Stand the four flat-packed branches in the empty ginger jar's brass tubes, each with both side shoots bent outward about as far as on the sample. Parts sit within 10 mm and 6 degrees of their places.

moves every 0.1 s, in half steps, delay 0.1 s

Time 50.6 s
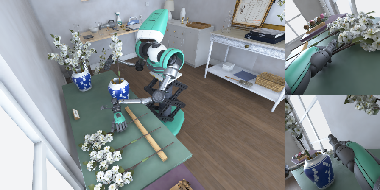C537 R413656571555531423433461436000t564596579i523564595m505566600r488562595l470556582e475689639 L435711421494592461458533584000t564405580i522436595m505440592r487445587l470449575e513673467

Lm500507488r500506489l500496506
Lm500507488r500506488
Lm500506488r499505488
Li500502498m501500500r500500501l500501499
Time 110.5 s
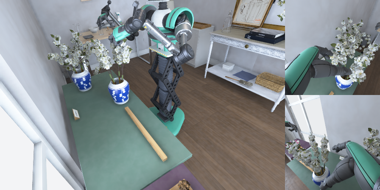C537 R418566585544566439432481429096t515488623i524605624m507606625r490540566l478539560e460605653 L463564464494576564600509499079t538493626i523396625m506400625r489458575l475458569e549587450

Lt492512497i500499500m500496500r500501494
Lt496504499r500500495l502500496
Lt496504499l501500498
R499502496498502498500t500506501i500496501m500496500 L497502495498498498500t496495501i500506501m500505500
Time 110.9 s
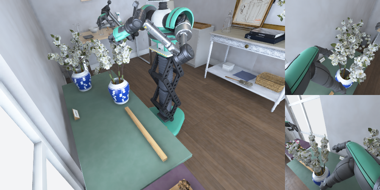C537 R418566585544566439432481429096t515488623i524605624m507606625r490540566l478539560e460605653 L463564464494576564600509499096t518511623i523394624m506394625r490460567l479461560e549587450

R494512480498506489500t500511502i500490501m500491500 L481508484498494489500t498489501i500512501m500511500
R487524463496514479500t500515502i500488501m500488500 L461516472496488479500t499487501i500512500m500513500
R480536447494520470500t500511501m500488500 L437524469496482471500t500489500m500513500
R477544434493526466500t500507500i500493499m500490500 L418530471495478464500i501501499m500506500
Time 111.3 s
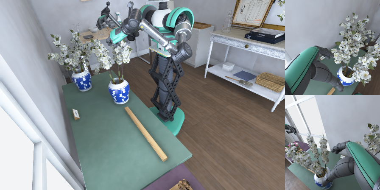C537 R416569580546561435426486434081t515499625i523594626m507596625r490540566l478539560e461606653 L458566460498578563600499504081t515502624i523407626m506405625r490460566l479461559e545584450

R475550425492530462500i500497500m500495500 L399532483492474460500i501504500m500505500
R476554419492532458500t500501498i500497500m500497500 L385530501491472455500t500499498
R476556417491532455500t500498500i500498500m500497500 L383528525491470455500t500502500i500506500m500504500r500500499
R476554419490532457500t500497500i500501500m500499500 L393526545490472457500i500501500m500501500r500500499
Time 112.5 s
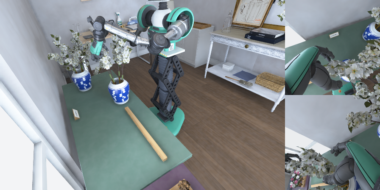C537 R406590544538524411411534471069t515505625i524588626m507588625r490540566l479539559e465617641 L426586476517578560577451542068t515495624i524412625m506412625r490460566l479461559e512573464

L538494516491458506500
L538492522489452506500e546520475
L535492528485448503500e532508482
L528490534482448500500
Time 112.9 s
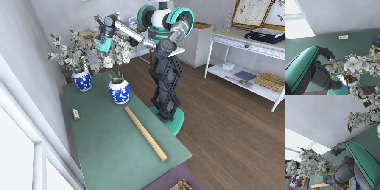C537 R406590545537523410410534472069t515505625i524588626m507588625r490540566l479539559e466617642 L432586479494583556562459567068t515495624i524412625m506412625r490460566l479461559e522579458

L520490541480450498500e489482502
L511488545479452494500e474460505
L501490543479454492500e463442511
L495492542482460490500e455436519
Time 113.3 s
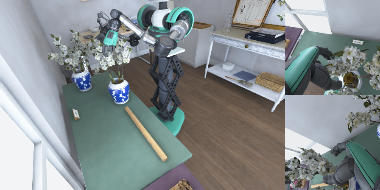C537 R406590545537523410410534472069t515505625i524588626m507588625r490540566l479539559e466617642 L435584487479590538533470590068t515495624i524412625m506412625r490460566l479461559e521576458

L492492537484466489500e451440529
L492494529488474489500e457454530
L495496515493484494500e478474516
hold
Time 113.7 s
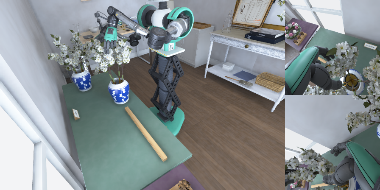C537 R406590545537523410410534472069t515505625i524588626m507588625r490540566l479539559e466617642 L433583493478595524510478597068t515495624i524412625m506412625r490460566l479461559e513565462

L500500500
hold
hold
R508504483500498500500 L508476489e507484493
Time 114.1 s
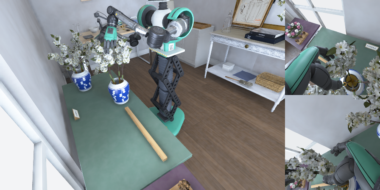C537 R406590545537523410410534472069t515505625i524588626m507588625r490540566l479539559e465617642 L433583493478595523508478597068t515495624i524412625m506412625r490460566l479461559e512563463

R514510464498496500500 L514450480500502500500e517460485
R518514451496496499500e499506485 L524426474500508498500e524442482
R518516451496496499500e502514472 L529424477499514496500e526438485
R512512462496490501500e498512469 L533428501498528491500e524436491
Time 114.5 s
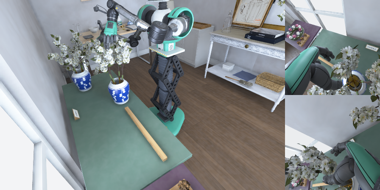C537 R409593538540522411411534469069t515505625i524588626m507588625r490540566l479539559e465618639 L437572489480595524512478597068t515495624i524412625m506412625r490460566l479461559e514556461

R502510472496484501500 L532444531496540489500e521434498
R489508485496478501500 L530458563497542487500e513432509
R480504496494474501500 L527466587496540489500e506424522
R479502502494472501500 L519476598496534491500e497422534
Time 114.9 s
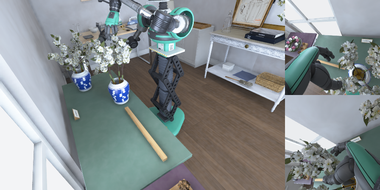C537 R409594532550519416416533457069t515505625i524588626m507588625r490540566l479539559e463619633 L444561497493596525534479591068t515495624i524412625m506412625r490460566l479461559e519543460

R483502503496476501500 L509484594496526491500e493426542
R492498500498486502500 L502488580497518493500e491434545
R498500500 L499492563499514496500e496444540
L501496537e499468524
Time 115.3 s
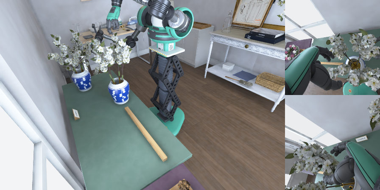C537 R406595533562517423423531445069t515505625i524588626m507588625r490540566l479539559e458616629 L445558515502597523549479585068t515495624i524412625m506412625r490460566l479461559e517528468

L501498515500504500500
hold
hold
hold
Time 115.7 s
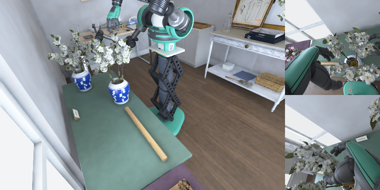C537 R407595533561517423422531445069t515505625i524588626m507588625r490540566l479539559e458617629 L445558519503597522551479583068t515495624i524412625m506412625r490460566l479461559e517524472

hold
R510498500t500502500i500497500m500495500 L495498525498506498500
R518496500 L488496551497512495500
R514496501i500497500m500495500 L479496573497518495500e464482554
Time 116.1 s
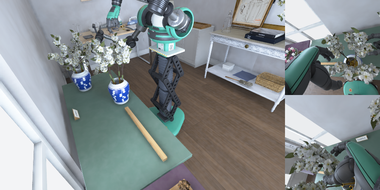C537 R408595533561518423422531445066t515505625i524587626m506586625r490540566l479539559e458617629 L445558521505597522553479582068t515495624i524412625m506412625r490460566l479461559e516524472

Rt500502500i500496500m500495500 L473496582495524495500e468472567
Rt500502500m500495500 L465498589493530493500e463476578
Ri500496500m500495500 L463502590492536490500e456492583
Rt500502500i500496500m500495500 L465508579489538492500
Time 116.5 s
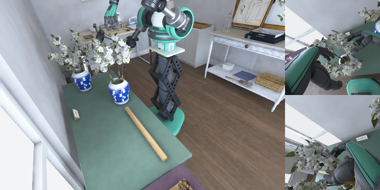C537 R409594533561517423422531445059t515508625i524583626m506580625r490540566l479539559e459617630 L439557538514598516566479572068t515495624i524412625m506412625r490460566l479461559e509519486

Rt500503500i500496500m500495500 L471516561489538492500
Ri500495500m500495500 L476520538489536492500
Rt500498500i500495500m500499500 L481522523491530494500
Ri500494500 L486524507491526496500
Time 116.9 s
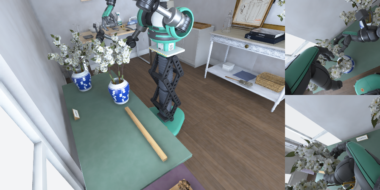C537 R409594533561517423422531445054t515509625i524578626m506577626r490540566l479539559e459617630 L433560549523597503581479554068t515495624i524412625m506412625r490460566l479461559e501521499

Ri500494500 L492524500493520496500
Ri500494500 L495514497496512497500
Ri500494500
Rt500502499i500498499m500498499
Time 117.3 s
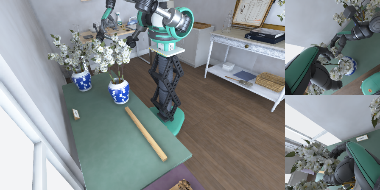C537 R409594533561517423422531445053t515506625i524571626m506577626r490540566l479539559e459617630 L431564549526597496587479545068t515495624i524412625m506412625r490460566l479461559e499524501

Rt500506500i500498499m500496499r500500498l500500498
Rt500507500r500500497
Rt500507500i500496499m500496499l501500497
Rr500500497
Rr500500497l501501498
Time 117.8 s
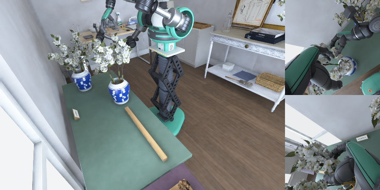C537 R409594533561517423422531445050t515508625i524571625m506575625r490540563l479539557e459617630 L431564549525597497587479545068t515495624i524412625m506412625r490460566l479461559e499524500

Rl500501498
Rr500501498
R502506513492502500500
R501514527484504501500r500501499l500501499
R502522539476504499500
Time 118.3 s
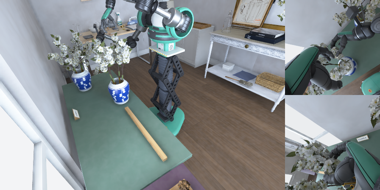C537 R409595534561515422422529445050t515508624i524570625m507575625r490541560l479540555e460618630 L431564549525597497587479545068t515495624i524412625m506412625r490460566l479461559e499524500

R501526543472504498500
R500532549470506498500
R500538551467508499500
R502544551464508499500
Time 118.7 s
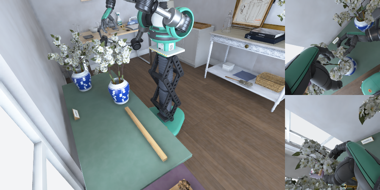C537 R409599543558498418420518443050t515507624i524570625m507574625r490541560l478541554e471624632 L431564549525597497587479545068t515495624i524412625m506412625r490460566l479461559e499524500

R504548548464506499500 L500500500
R505550546464506499500
R506552542464508499500
R507550534465508499500e535514477
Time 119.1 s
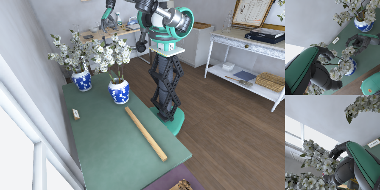C537 R409608553554477419417504444050t515507624i524570625m507574625r490541560l478541554e483630628 L431564549525597497587479545068t515495624i524412625m506412625r490460566l479461559e499524500

R507548528470506498500e522508490
R503542523476504499500e510502500
R504536519480504500500t501507500i499497500r499501499e506500501
R502522511486502499500e502500502
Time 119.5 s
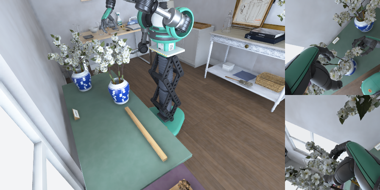C537 R410616559550461423415494447050t515507624i524570625m507574625r490541560l478541554e489632625 L431564549525597497587479545068t515495624i524412625m506412625r490460566l479461559e499524500

hold
hold
hold
Rt501505500m500498500 L498488518498502500500
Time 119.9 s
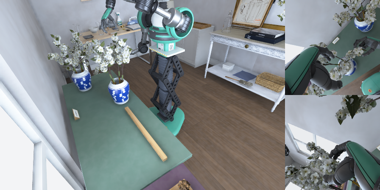C537 R410618560550457425415492448050t515507624i524570626m507574625r490542559l478541554e489632625 L431564549525597497587479545068t515495624i524412625m506412625r490460566l479461559e499524500

Rt500502500i500499500m500499500 L495480534496504497500
Rt500499500i500501500m500501500 L490484541497506495500
R499502504t500499500 L486502530497506495500
R487512522t500498500i500502500m500502500 L483534505497508493500e490512516
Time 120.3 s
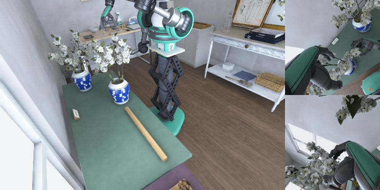C537 R411618560550457425415492448052t515506624i524571626m507575625r490542559l478541554e489632625 L430562555527596494588478543068t515495624i524412625m506412625r490460566l479461559e498524507

R474522539t500497500i500503500m500503500 L482564480495508493500
R466526548t500495500i500507500m500507500r500500501l500500501 L484582460497508495500
R468526547t500494500i500515500m500512500r500500502l500498503 L489586453499506496500
R479516530t500497500i499514500l500499504 L503580458e490542449
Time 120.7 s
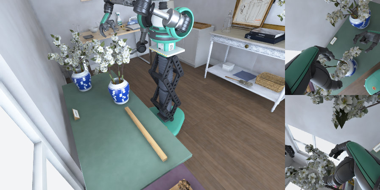C537 R405622568550457425415492448060t515503624i524576626m507580625r490542559l478541554e485630627 L427575550531595490589475539068t515495624i524412625m506412625r490460566l479461559e495528507

Rt500501500r500500502l501498503 L514572472498502500500e493542456
Rt500504500r500500502l501499502 L519564486e495538462
Rt500505500r500500502l501500502 L520556492500502500500e494542468
Rr500500502 L519540498500510498500e497534473
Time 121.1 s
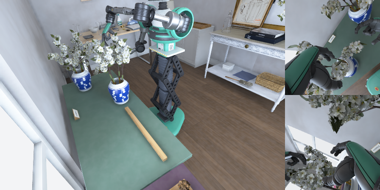C537 R404623571550457425415492448070t515503624i523588626m507588625r490542562l479539558e482630627 L429589545531594489589475538068t515495624i524412625m506412625r490460566l479461559e494536498

Rr500500502l500500501 L518528504499520496500
L518514510497534493500
Rr500499501 L520506510498542491500
Rr500499501 L524502511498548491500
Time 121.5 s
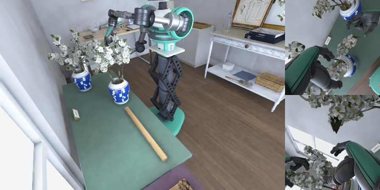C537 R403624571550457425415492448068t515505624i523588626m507588625r490542564l478539559e482630627 L432595546533593482593471522068t515495624i524412625m506412625r490460566l479461559e494541494

L526502512498552491500
Rr500499501 L527502510498556491500l500501501
L525502505498556489500e508500481
L526500501498554489500
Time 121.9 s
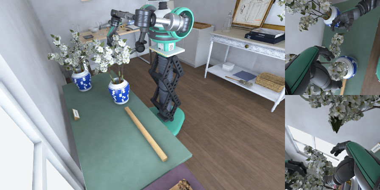C537 R404623571550457425415492448068t515505624i523588626m507588625r490540565l478539559e482630627 L437595547530590468593465487068t515495624i524412625m506412625r490460566l479461559e494542491

L527500499498554489500
L527500497498554489500
L525500497498554489500l501500500
L526500493498554489500
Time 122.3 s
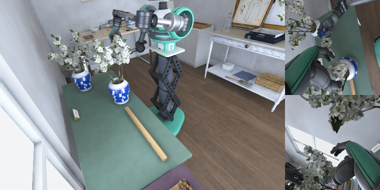C537 R404623571550457425415492448068t515505624i523588626m507588625r490540566l478539559e482630627 L442595547522587456578457454068t515495624i524412625m506412625r490460566l479461560e496543487

L524500491498556489500
L523498486496556489500
L523496486496554489500e510504482
L520496484498554489500e510504482
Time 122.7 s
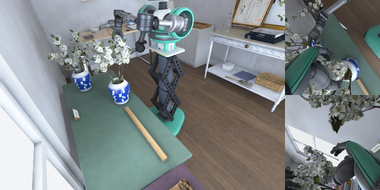C537 R404623571550457425415492448068t515505624i523588626m507588625r490540566l478539559e482630627 L446595545509585448551451430068t515495624i524412625m506412625r490460567l479461560e498546483

L518498481498554489500e512496482
L517498479498556489500e512496482
L515496477496554489500
L513496474498550489500
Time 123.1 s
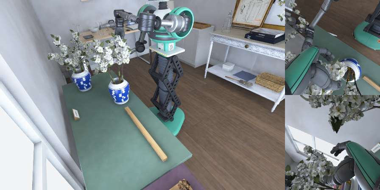C537 R404623571550457425415492448068t515505624i523588626m507588625r490540566l478539559e482629627 L450595541494584446517447417068t515495624i524412625m506412625r490460567l479461560e500546479

L511494476498546491500
L507496477497538493500r500500499
L504496480499530494500
L503498486499516496500l499500500
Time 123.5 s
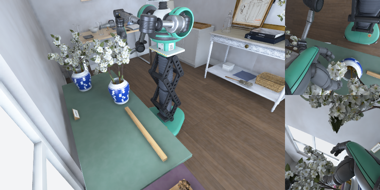C537 R404623571550457425415492448068t515505624i523588626m507588625r490540566l478539559e482629627 L451594537483583447488445417068t515495624i524412625m506412625r490460566l479461560e501547476

L501498494500506498500
hold
hold
L494500499t500497500i500503500m500503500l501500500
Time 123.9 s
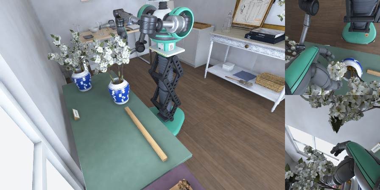C537 R404623571550457425415492448068t515505624i523588626m507588625r490540566l478539559e482629627 L452593536481583448483445418068t515495624i524412625m506412625r490460566l478461560e502548475

L490498500t500495500i500506500m500505500
L490498500
Lt500495500i500506500m500505500
Lt500496500i500505500m500505500
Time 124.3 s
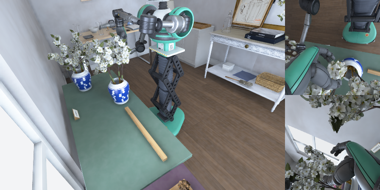C537 R404623571550457425415492448068t515505624i523588626m507588625r490540566l478539559e482629627 L450593536481583448483445418059t515491624i524417625m506416625r490459566l479461560e501548476

Lt500496500i500505500m500505500
Lt500496500i500505500m500505500
Lt500501500i499500500m500505500
Lt499500500i499500500m500500501
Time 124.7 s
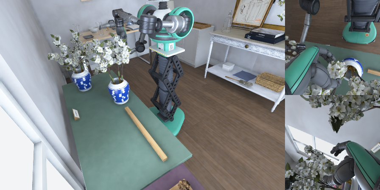C537 R404623571550457425415492448068t515505624i523588626m507588625r490540566l478539559e482629627 L450593536481583448483445418052t515488625i524421625m506421625r490459566l479461560e501548476

Lt500495500i499502500m500501500l500500499
Lt500493500i500504500r500500497l500500497
Lm500502499
Lt501494499m500503499r500500497
Lr500500497l500500498
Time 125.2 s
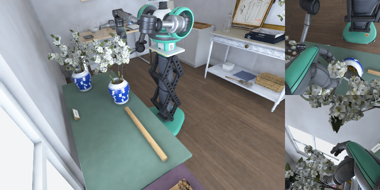C537 R404623571550457425415492448068t515505624i523588626m507588625r490540566l478539559e482629627 L450593536481583448483445418051t515488625i524421626m506422625r490459563l479460557e501548476

L502500498500496500500l500500498
L515506499498492500500t500494500i500504500r500500497l500500498
L529512498496488499500l500499498
L540518496496486497500
L544522495495484497500
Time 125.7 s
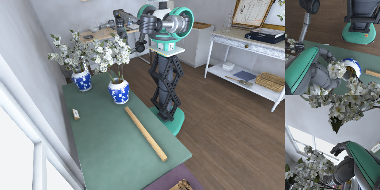C537 R404623571550457425415492448068t515505624i523588626m507588625r490540566l478539559e482629627 L453594536484582446486444419051t514488624i524422626m506422625r490459560l478460555e502548476

L546528495495480497500e511498486
L548530496496478497500
L548534496497480495500t503493500i499503499r500499499l501500499
L546536493499480496500
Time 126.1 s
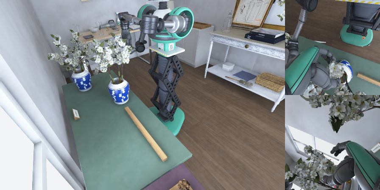C537 R404623571550457425415492448068t515505624i523588626m507588625r490540566l478539559e482629627 L463599535492581442495441419051t514488624i524422626m506422625r490459560l478459554e504548473

L544540493499478496500
L542540492501478496500
L538540494500480498500
L532536494502482498500
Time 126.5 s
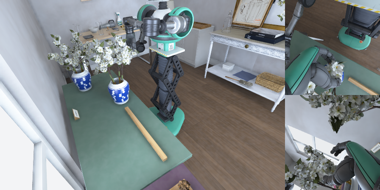C537 R404623571550457425415492448068t515505624i523588626m507588625r490540566l478539559e482629627 L472607534503580441506440420051t515488625i524422625m506422625r490458559l479459553e506551469

L528534493502484498500
L526530495503486496500
L517518497
hold
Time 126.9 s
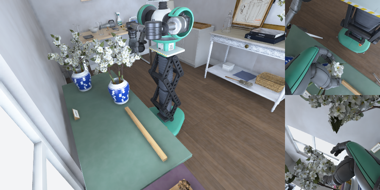C537 R404623571550457425415492448068t515505624i523588626m507588625r490540566l478539559e482629627 L478615533511581443514441420050t515487625i524423625m506421625r490458559l479459553e509555466

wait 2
Lt500497500i500501500m500502500
Lt499500500i500499500m500501500
Lt500501500m500499500
Lt500502500i500498500m500498500
Lt500502500i500497500m500497500
L500500500t500503500i500497500m500497500
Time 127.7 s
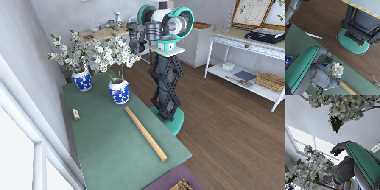C537 R404623571550457425415492448068t515505624i523588626m507588625r490540566l478539559e482629627 L479616533512581443514442420052t515488625i524422625m506420625r490458559l479459553e509555466

Lt500507500i500491500m500493500r500500502l500501502
Lt500506500r500501505l500501504
Lm500495500l500501504
Lr500501505l500501504
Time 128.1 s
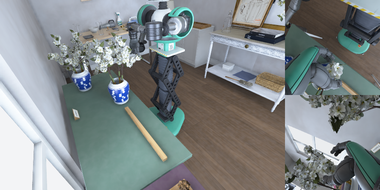C537 R404623571550457425415492448068t515505624i523588626m507588625r490540566l478539559e482629627 L479616533512581443514442420065t515494625i524414625m506414625r490459561l479460555e509555466

Lr500500502
Lr500500502
L498488508
L495466524t500499500e487478516
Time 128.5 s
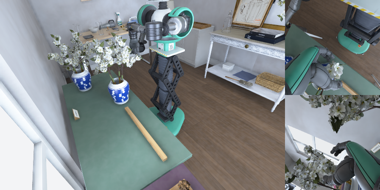C537 R404623571550457425415492448068t515505624i523588626m507588625r490540566l478539559e482629627 L479616533512581443514442420068t515495625i524412625m506412625r490459565l478461559e509555466

L492438531504498501500
L490416527510496500500
R504484499503500505500 L491398504521492498500
R510456492510498510500 L491384474531488496500
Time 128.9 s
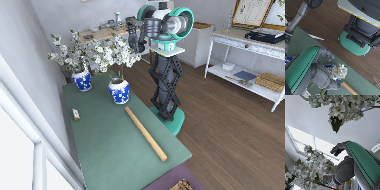C537 R404623571550457425415492448068t515505624i523588626m507588625r490540566l478539559e482630627 L477605538512583446516444418068t515495625i524412625m506412625r490459566l478461559e507550468

R515424485517496518500 L492380451540482494500e565496444
R521402480520496522500 L492384439546480493500e571502445
R525386477525496528500 L492392439546478493500e569506451
R530374472530494533500 L490402441547478491500e561514460
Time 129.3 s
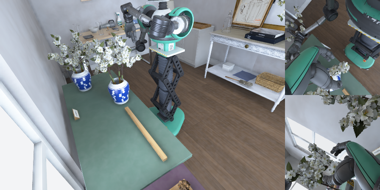C537 R406611568555470422417488446068t515505624i523588626m507588625r490540566l478539559e483629632 L476581531519594471524467409068t515495625i524412625m506412625r490459566l478461559e519549459

R535368466533492537500 L490410441545476489500e554516468
R541370461535492538500 L490418441545474489500e548518473
R544378456537492540500 L490428439545472489500e550518476
R547384452537492540500 L492436437545472489500
